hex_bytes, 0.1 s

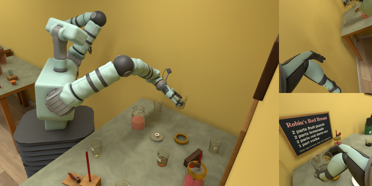R 244 560 887, 84 54 -2, -3 1 -100, 43, tips 13 9 104, 18 65 105, 3 65 105. L -377 499 1378, 0 100 0, -98 0 -19, 81, tips 13 10 103, 18 -89 104, 3 -89 105. Camera 759, 2 51 86, 100 -5 0

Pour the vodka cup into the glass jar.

78E7F06F07B57DB872A4B800800800800800800800800800800800800800800800000800800800800800800800800800
